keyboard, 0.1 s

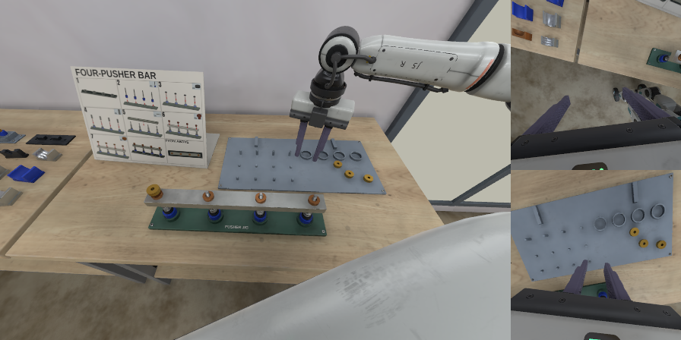R 148 369 372, -1 100 0, 93 0 -38, 40. L -526 223 74, 0 100 0, 94 0 34, 128. Base. Head -20 50. Camera 480, 0 77 64, 100 0 0

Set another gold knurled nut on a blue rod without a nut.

R> d24 f10 w8
